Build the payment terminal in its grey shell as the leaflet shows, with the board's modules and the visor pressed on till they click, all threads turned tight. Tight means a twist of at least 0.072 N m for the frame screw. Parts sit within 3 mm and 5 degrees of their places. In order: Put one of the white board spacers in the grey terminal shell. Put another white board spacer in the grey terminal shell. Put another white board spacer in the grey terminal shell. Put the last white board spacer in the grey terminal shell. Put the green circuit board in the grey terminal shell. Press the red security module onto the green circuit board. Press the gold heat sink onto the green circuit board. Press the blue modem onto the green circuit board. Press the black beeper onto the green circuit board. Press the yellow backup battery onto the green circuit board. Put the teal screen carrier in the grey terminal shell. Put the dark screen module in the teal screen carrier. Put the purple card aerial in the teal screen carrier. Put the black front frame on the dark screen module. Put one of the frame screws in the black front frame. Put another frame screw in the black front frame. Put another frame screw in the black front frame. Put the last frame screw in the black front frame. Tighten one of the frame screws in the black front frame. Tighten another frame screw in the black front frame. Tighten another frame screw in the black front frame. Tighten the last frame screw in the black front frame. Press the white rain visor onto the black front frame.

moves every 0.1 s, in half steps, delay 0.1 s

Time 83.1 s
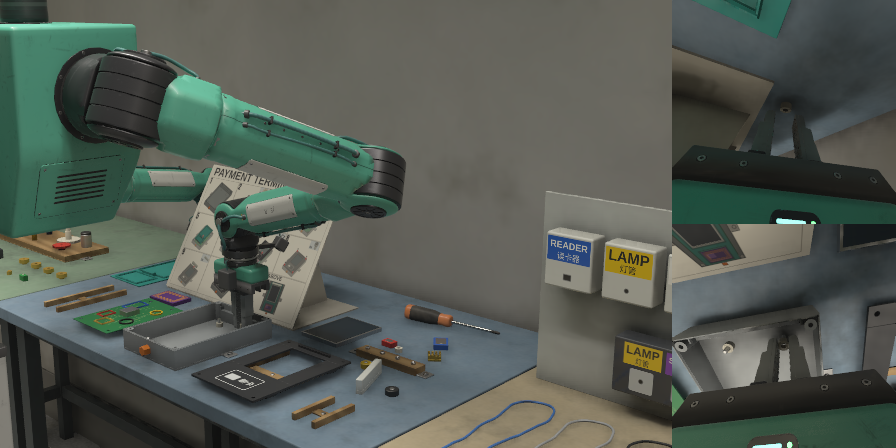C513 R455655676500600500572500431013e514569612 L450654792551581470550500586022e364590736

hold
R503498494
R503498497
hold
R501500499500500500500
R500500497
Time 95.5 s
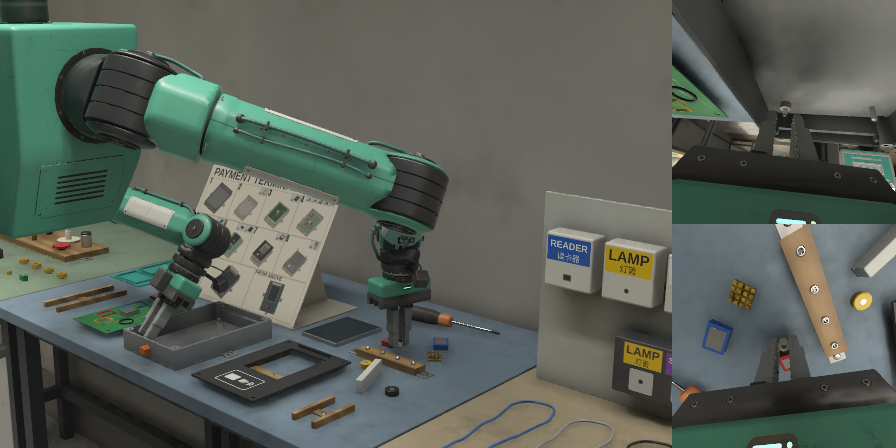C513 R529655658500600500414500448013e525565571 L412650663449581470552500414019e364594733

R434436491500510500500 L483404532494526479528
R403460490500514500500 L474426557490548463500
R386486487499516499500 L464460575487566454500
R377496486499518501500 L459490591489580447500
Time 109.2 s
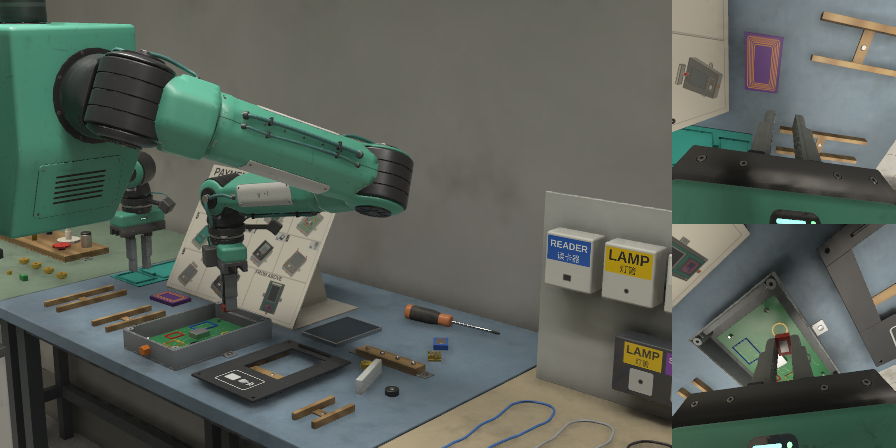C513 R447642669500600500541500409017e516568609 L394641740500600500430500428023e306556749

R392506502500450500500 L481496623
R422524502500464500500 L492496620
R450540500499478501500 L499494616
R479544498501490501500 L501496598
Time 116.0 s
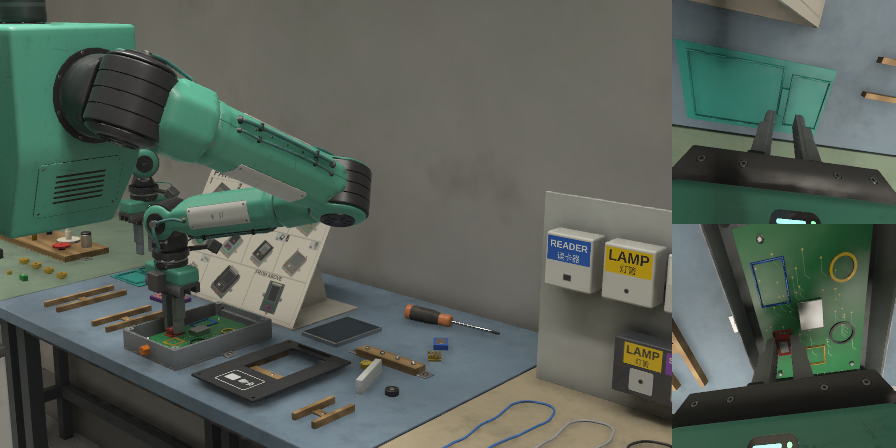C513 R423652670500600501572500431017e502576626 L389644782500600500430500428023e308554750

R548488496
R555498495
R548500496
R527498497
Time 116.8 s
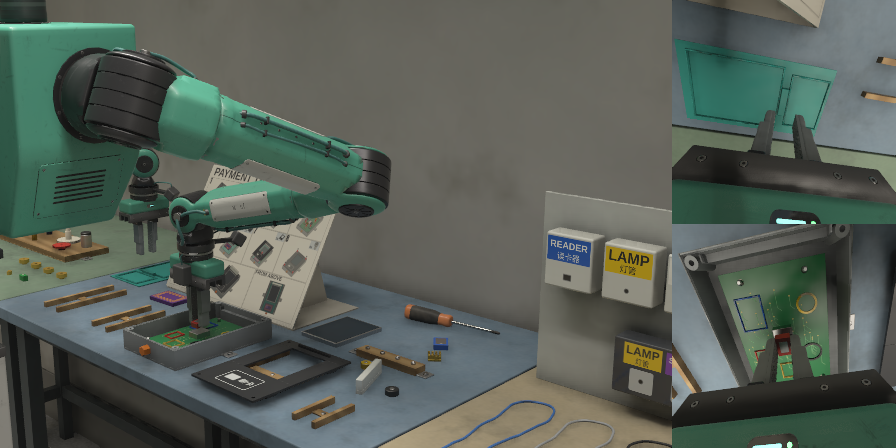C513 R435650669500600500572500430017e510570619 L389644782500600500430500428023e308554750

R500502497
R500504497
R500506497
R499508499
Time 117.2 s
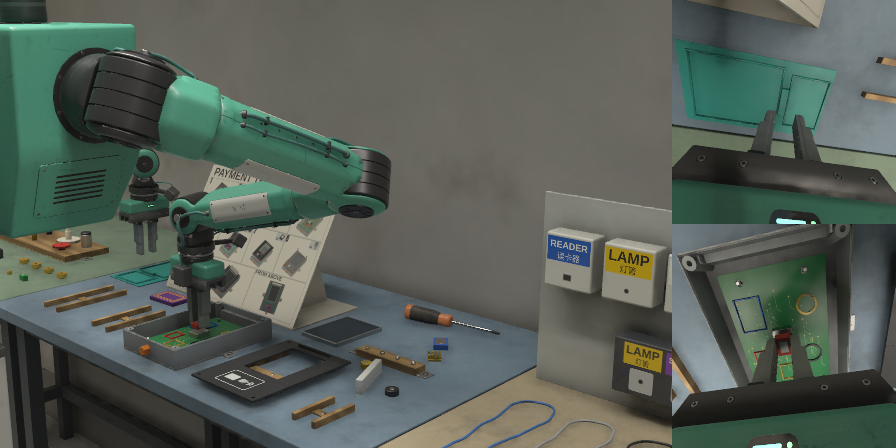C513 R435651669500600500572500430017e510570619 L389644782500600500430500428023e308554750

R499510499
R500510497
hold
R500498497
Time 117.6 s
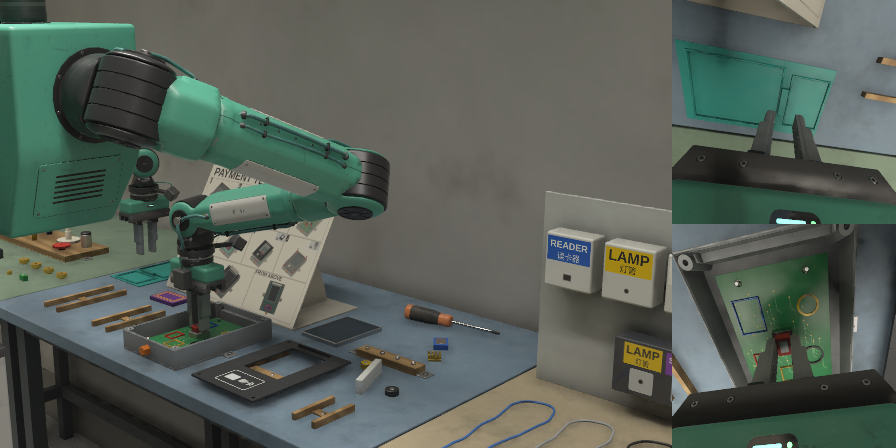C513 R435652670500600500572500430017e509571619 L389644782500600500430500428023e308554750

hold
hold
hold
hold
hold
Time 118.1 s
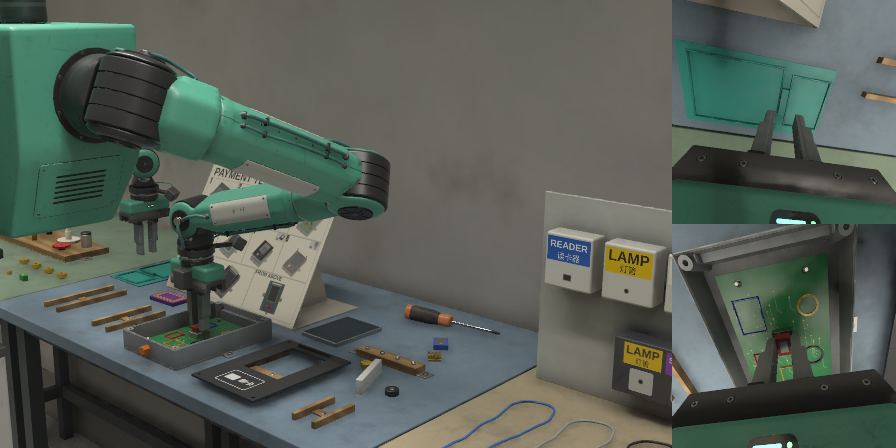C513 R435652669500600500572500430017e509571619 L389644782500600500430500428023e308554750

R500498497500500500510
R500500497500500500507
hold
hold
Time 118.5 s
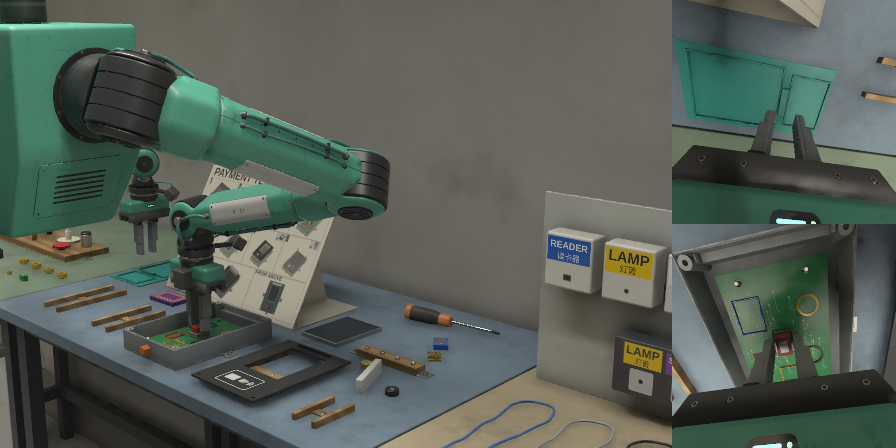C513 R435652669500600500572500430024e509571619 L389644782500600500430500428023e308554750

hold
hold
R500498497500500500476
hold
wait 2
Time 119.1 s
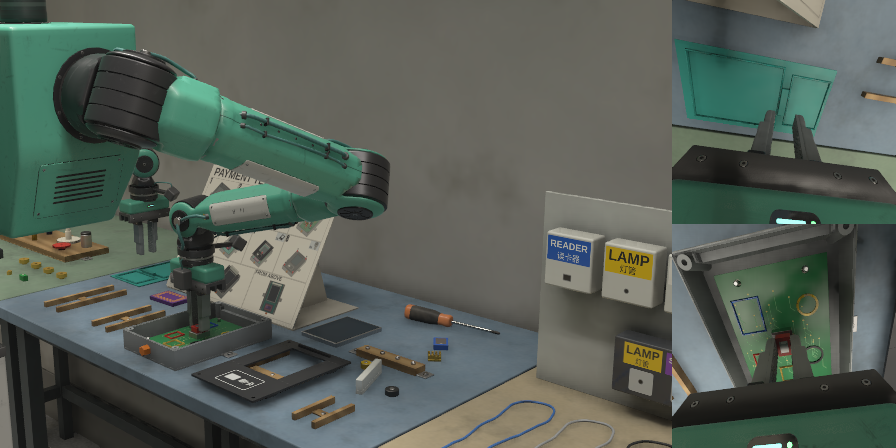C513 R435652669500600500572500430017e509571619 L389644782500600500430500428023e308554750

R496494498
R487488498
R473488498
R458494499
R453498500
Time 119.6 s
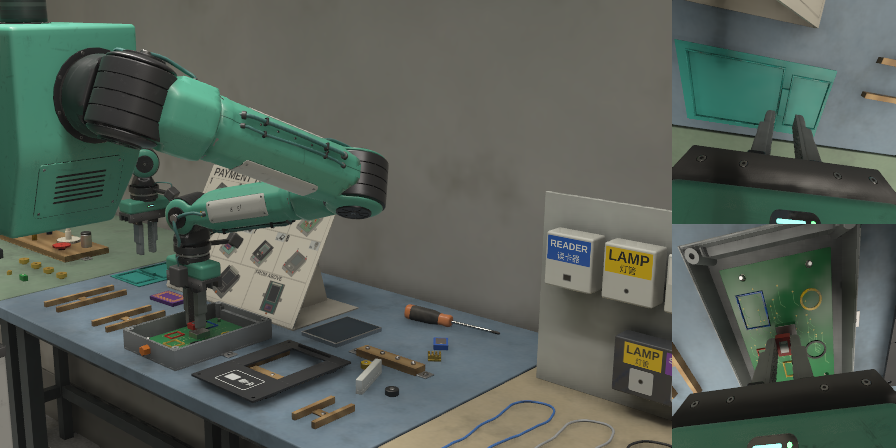C513 R433650670500600500572500430017e508571621 L389644782500600500430500428023e308554750

R456500500
R468500498
hold
R497498497
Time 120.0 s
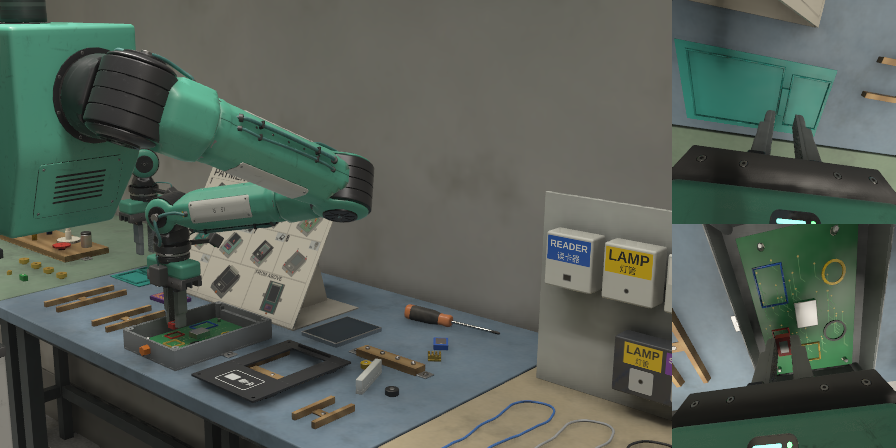C513 R424650670500600500572500430017e503574626 L389644782500600500430500428023e308554750

hold
hold
R497506497
R496512496
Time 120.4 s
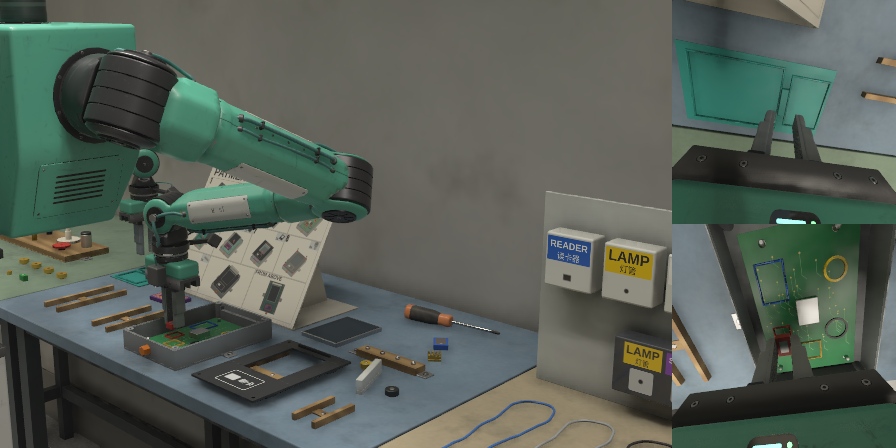C513 R423650670500600500572500430017e503574626 L389644782500600500430500428023e308554750

R496512496
R499506496
R501504499
R503504500
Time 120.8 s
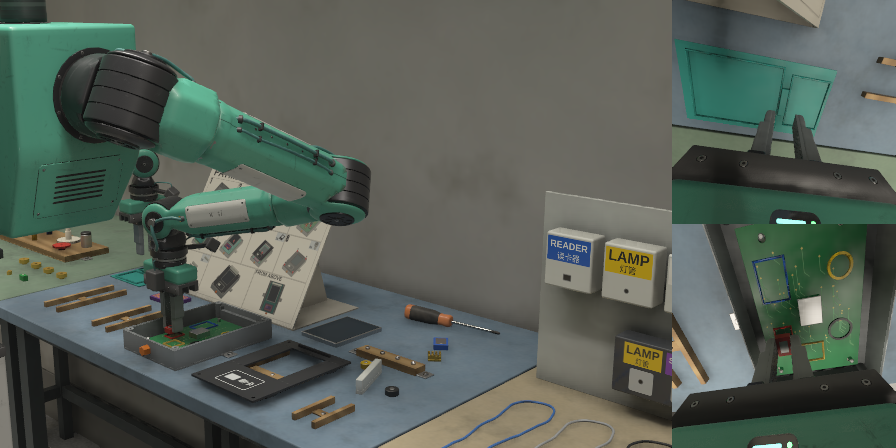C513 R423653670500600500572500431017e502575626 L389644782500600500430500428023e308554750

R503506500
R501504499
R501504499
R501504499
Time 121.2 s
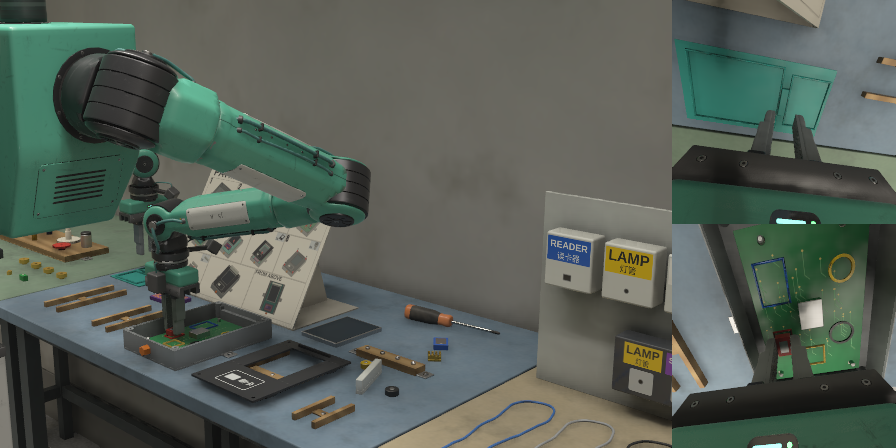C513 R423654670500600500572500430017e502576626 L389644782500600500430500428023e308554750

R501506499
R500508497
R500520497
R499530496
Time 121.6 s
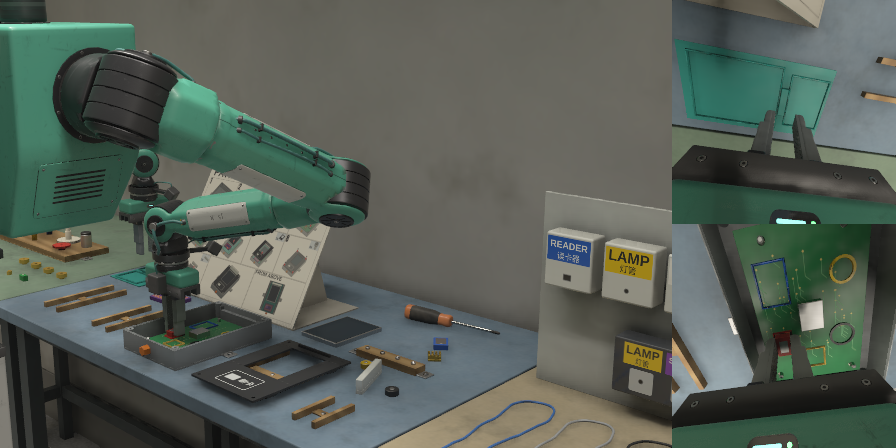C513 R423654670500600500572500430017e502576626 L389644782500600500430500428023e308554750

R499532496
hold
R499520496
R499508496
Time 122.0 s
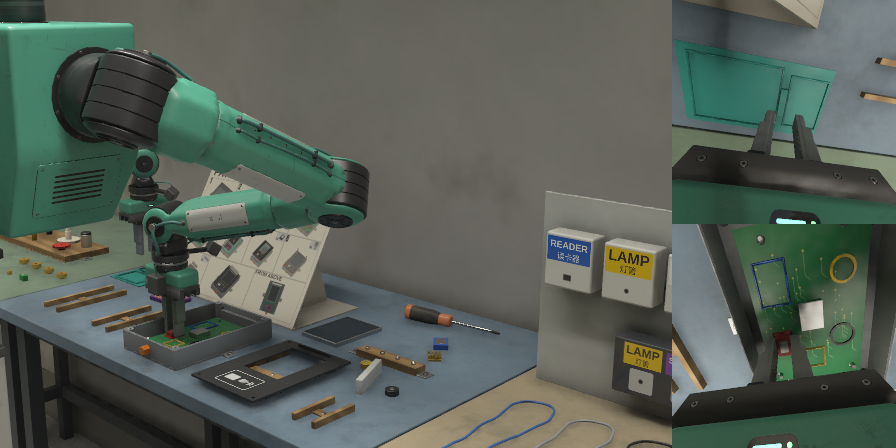C513 R423655670500600500572500431017e501576626 L389644782500600501430500428023e309554750

R499504496
R499500496
hold
hold
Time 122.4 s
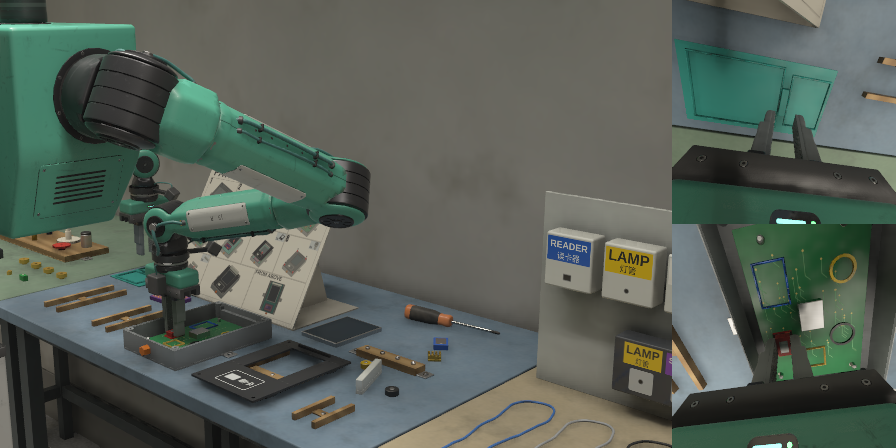C513 R423655670500600500572500430017e502576626 L389644782500600500430500428023e309554750

hold
hold
R500498497500500500510
R500498497500500500507
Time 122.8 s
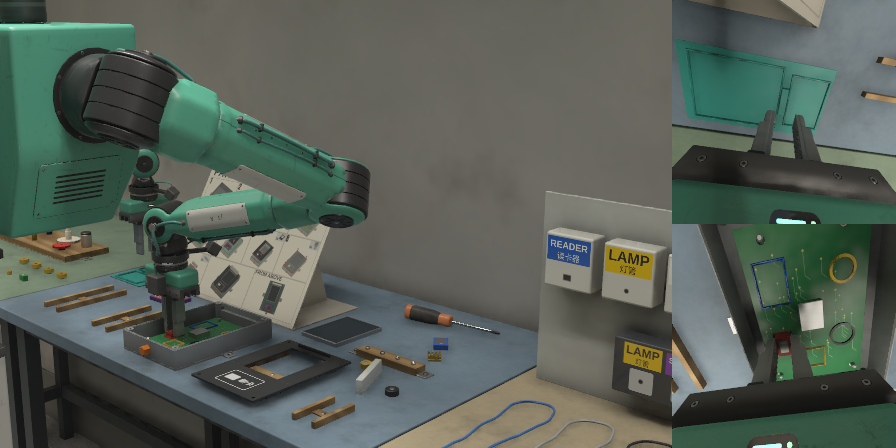C513 R423655670500600500572500431020e502576626 L389644782500600500430500428023e308554750

hold
hold
R500484497
R503458497
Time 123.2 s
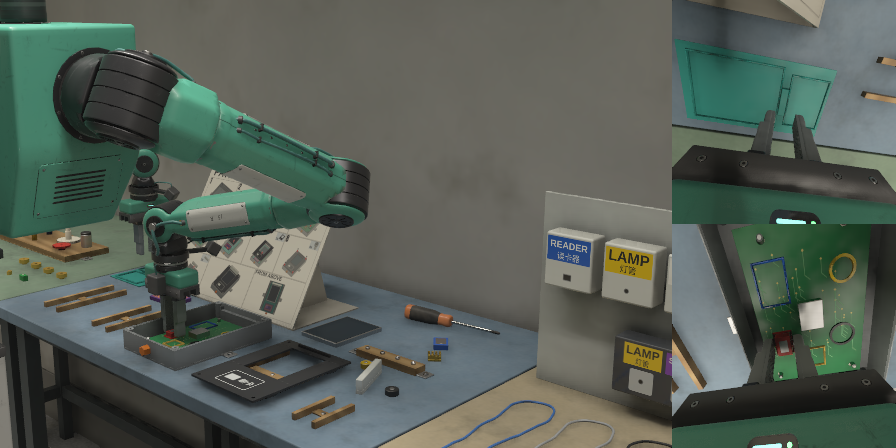C513 R423654670500600500572500431024e502576626 L389644782500600500430500428023e308554750

R521444494500502500500
R550446489500508500500
R580462483500516500516
R607482479500520500500
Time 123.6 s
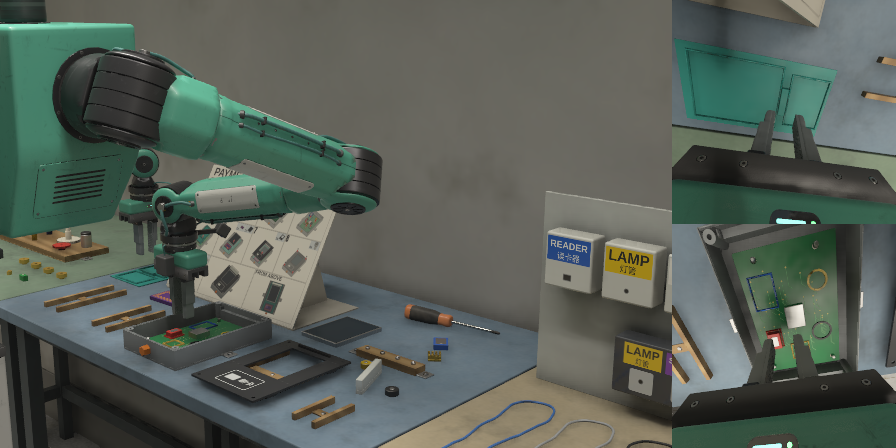C513 R430644669500600500569500428024e507570624 L389644782500600500430500428023e308554750

R621498477500522500500
R624502477500522500500
R622502478500522500500
R625502478500522500500
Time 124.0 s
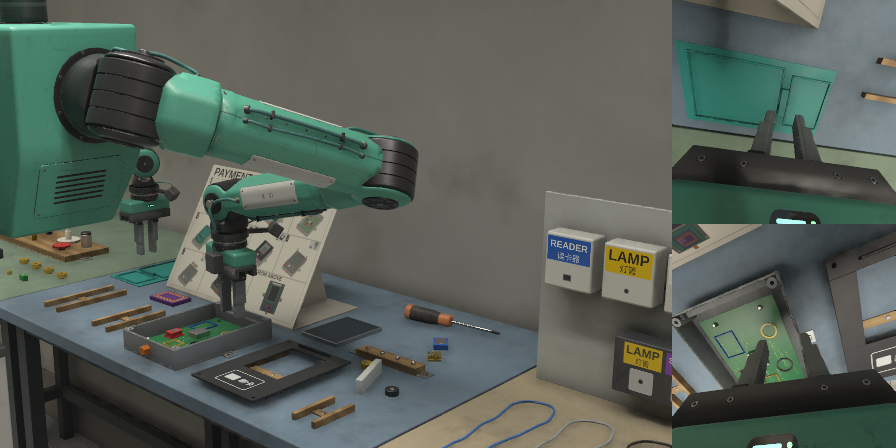C513 R455643665500600500557500418040e519564606 L389644782500600500430500428023e308554750

R621500477500522500500
R622500475500524500500
R625502475500524500500
R627502477500522500500
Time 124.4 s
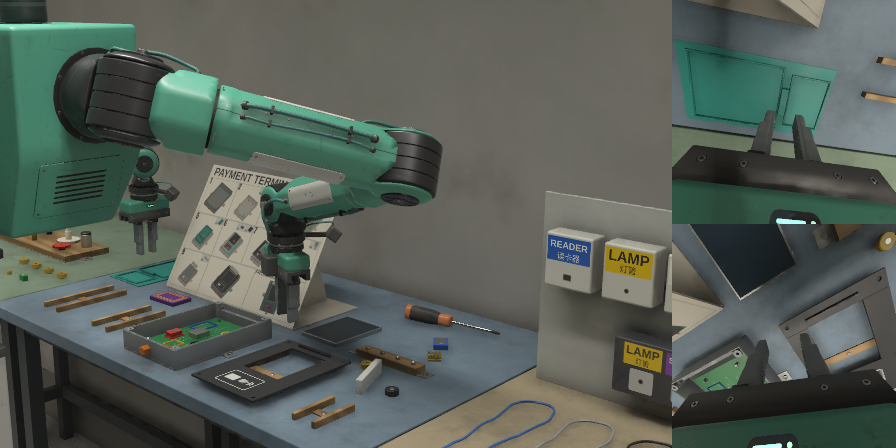C513 R481644660500600500542500409040e526558587 L389644782500600500430500428023e308554750

R622502478500522500500
R621500477501522499500
R621500477501522499500
R624500477500524500500
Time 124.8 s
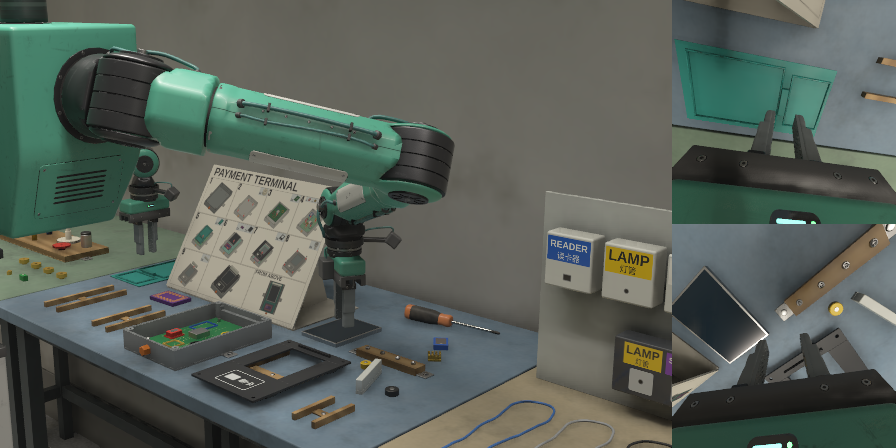C513 R507645656500600500527500404040e528555573 L389644782500600500430500428023e308554750

R625502478500524500500
R622502478500522500500e502490487
R614500478499520499500
R598500482500518497500
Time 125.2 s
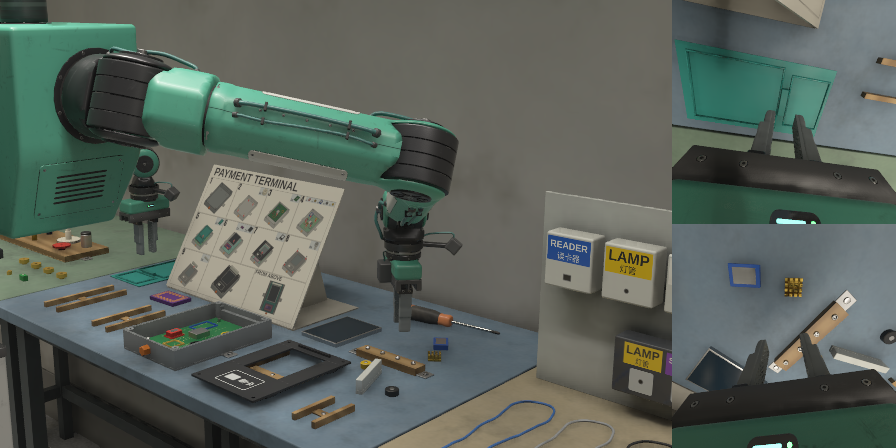C513 R534645652499600500510500401040e528553567 L389644782500600500430500428023e308554750

R567508486501514499500
R538522491
R513524496500502500500
hold
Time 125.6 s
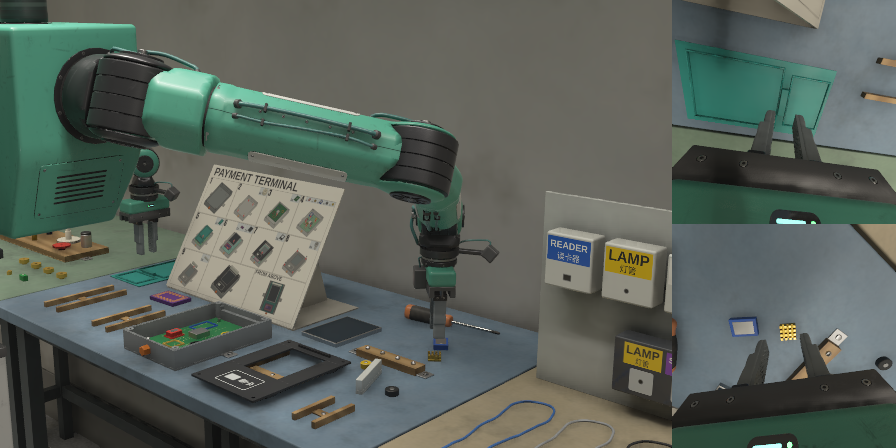C513 R546648650499600500502500400040e528553566 L389644782500600500430500428023e308554750

hold
hold
hold
hold
hold
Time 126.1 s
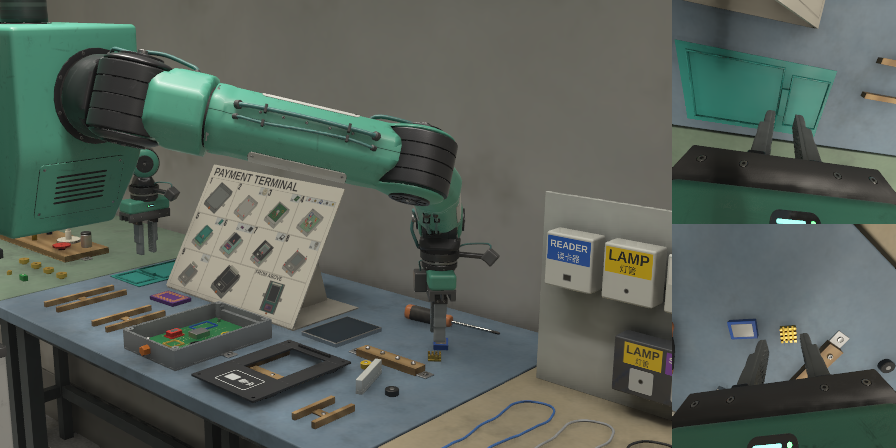C513 R546649650500600500502500400040e528554567 L389644782500600500430500428023e308554750

R497498500
hold
hold
hold
R495518491500510500500
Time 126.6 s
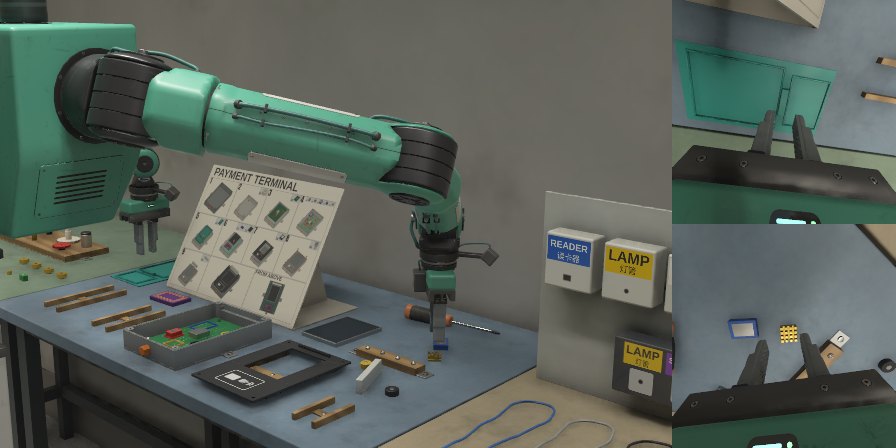C513 R546649650500600500502500400040e528554567 L389644782500600500430500428023e308554750

R490538487500520500500
R492546488500516500500
R496538496
R499522499
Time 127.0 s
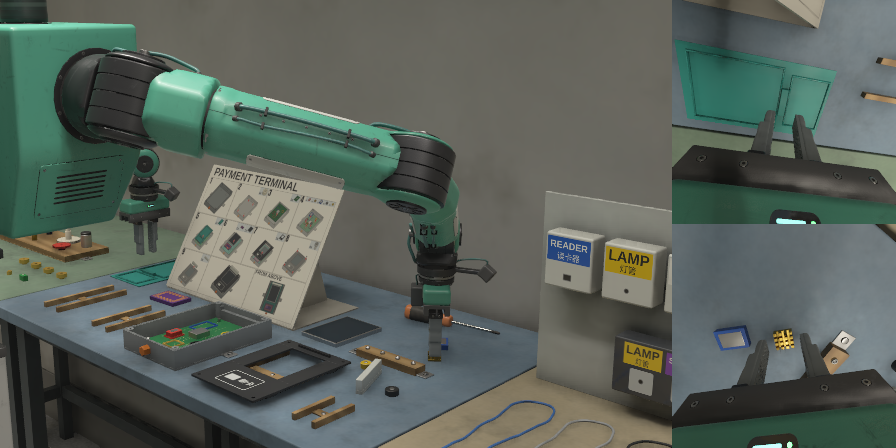C513 R545657648500600500493500400040e527557567 L389644782500600500430500428023e308554750

R499506499500500500460
hold
hold
hold
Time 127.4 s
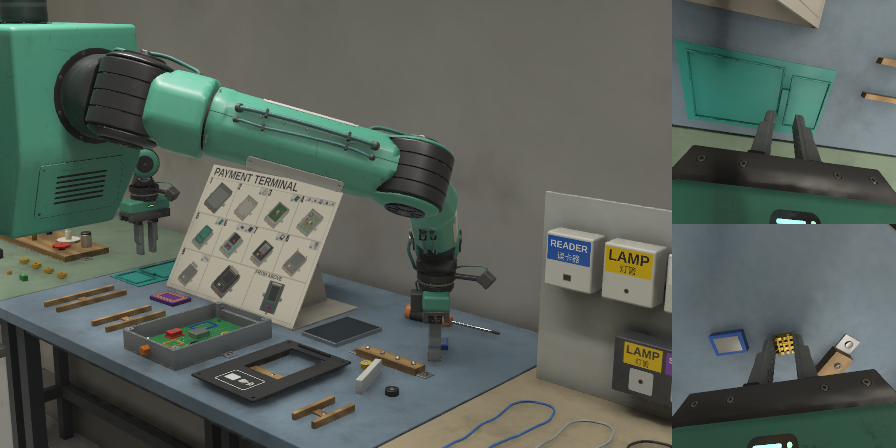C513 R545659648500600500493500400023e527558568 L389644782500600500430500428023e308554750

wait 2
R499494499
R496470498
R492444500501498499500
R470428501501494499500
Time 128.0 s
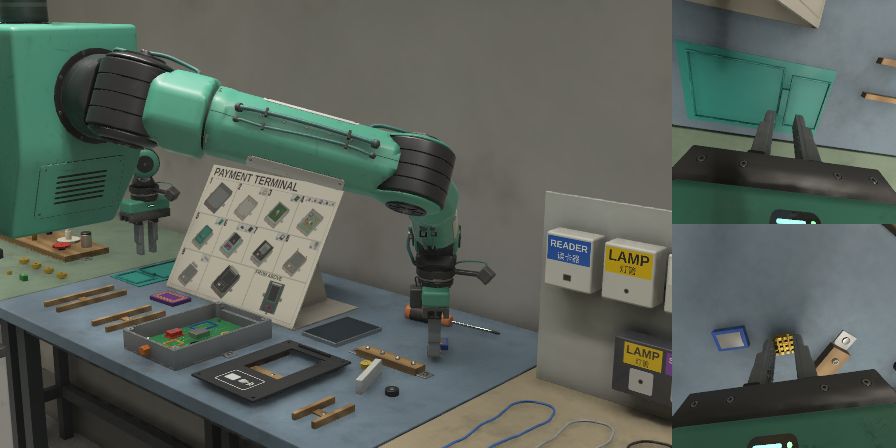C513 R544655648500600500493500400023e527557567 L389644782500600500430500428023e308554750

R439430502500488500500
R406452506500480500500e504478496
R385480507499476501500
R375496510499474501500
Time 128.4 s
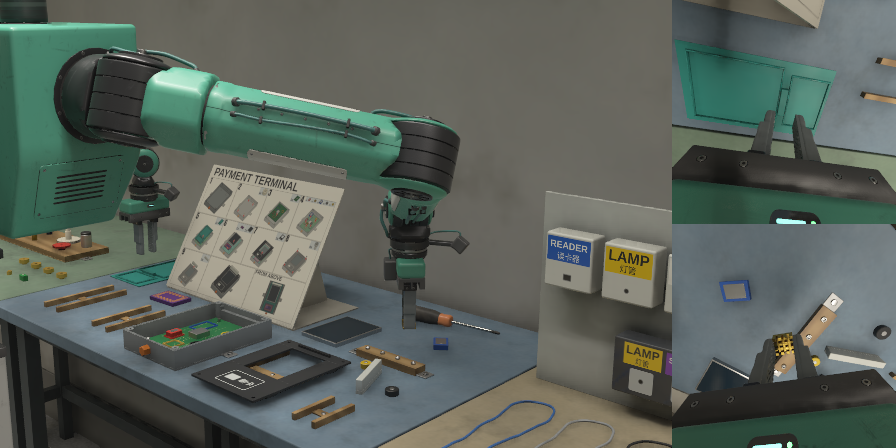C513 R530643649500600500504500400023e528551563 L389644782500600500430500428023e308554750

R371498512500472500500
R374498509500472500500
R371498509500474500500
R372498510500474500500
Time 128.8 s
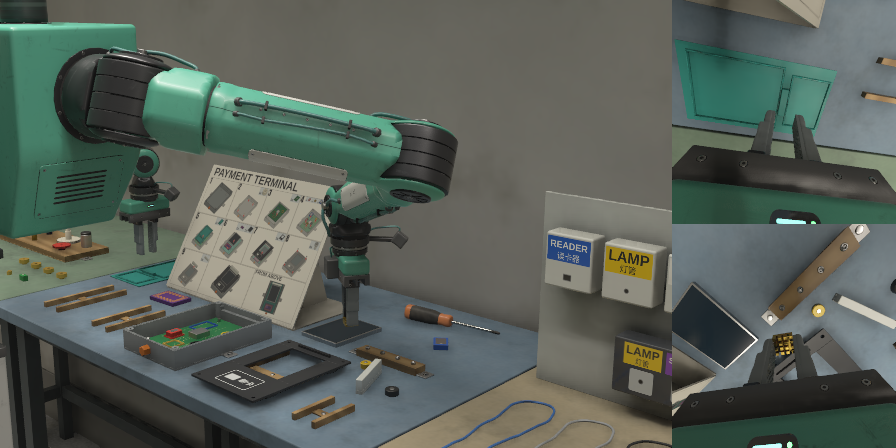C513 R503643652500600500523500403023e528553567 L389644782500600500430500428023e308554750

R375496510500474500500e495514562
R371496509499472501500
R372496510500472500500
R374498509500474500500
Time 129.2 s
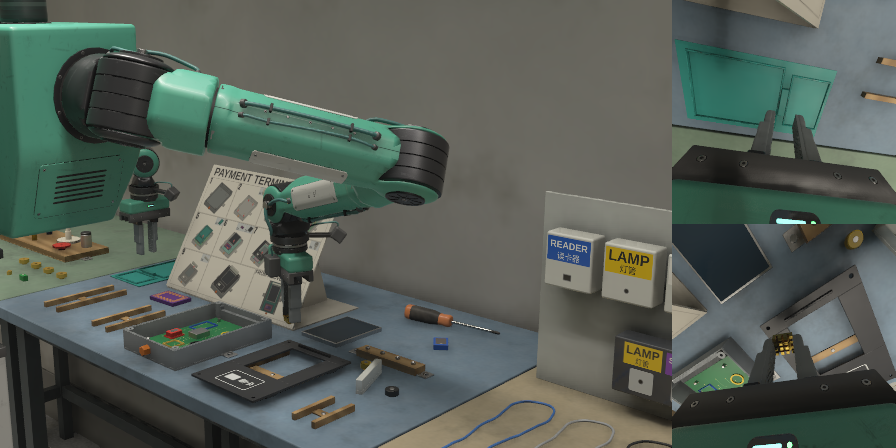C513 R477642654500600500542500409023e527557580 L389644782500600500430500428023e308554750

R374498509501474501500
R374498509501474501500
R374496509500474500500
R374496509500474500500
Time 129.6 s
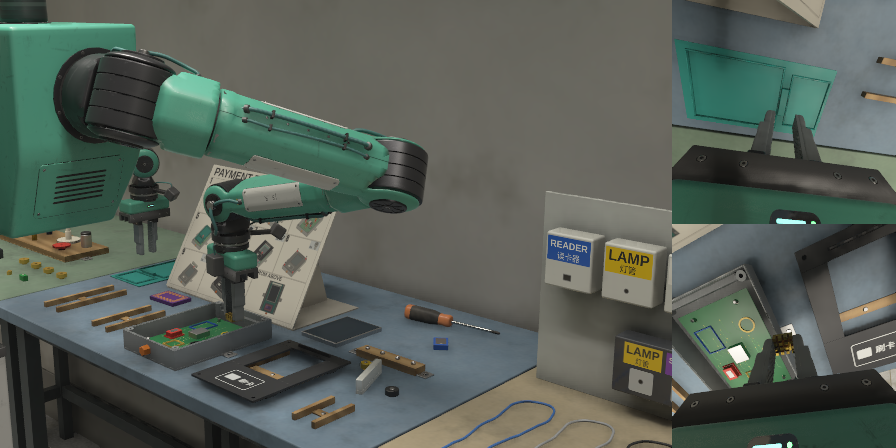C513 R450642656500600500558500419023e522563598 L389644782500600500430500428023e308554750

R378500508499474501500
R402516504499480501500
R433532502501486501500
R467544500501492501500
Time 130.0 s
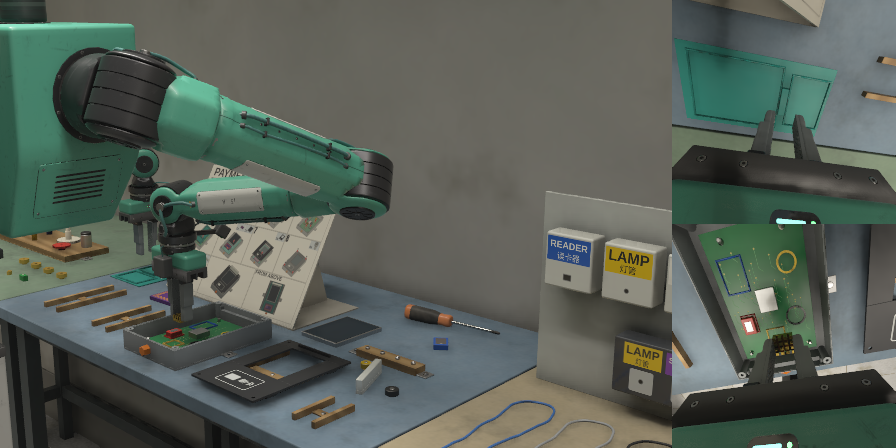C513 R427644658500600499571499429023e510571617 L389644782500600500430500428023e308554750

R489546497
R500528497
hold
hold
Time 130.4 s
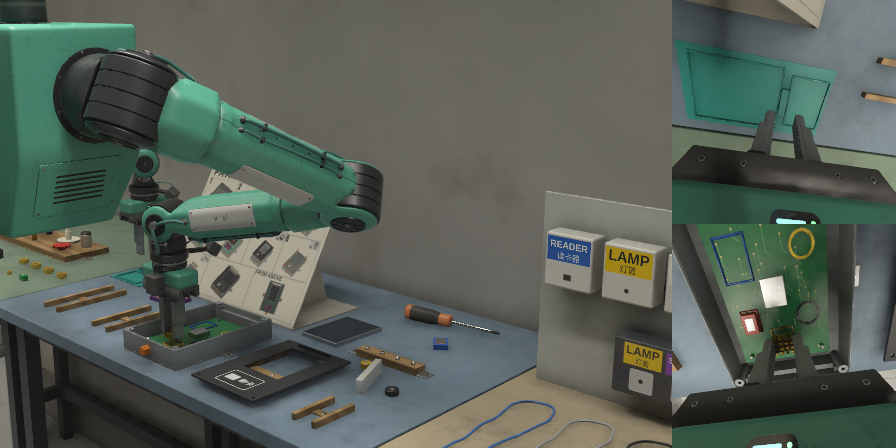C513 R424651658500600500573500431023e506576619 L389644782500600500430500428023e309554750

hold
hold
hold
R503500497
hold
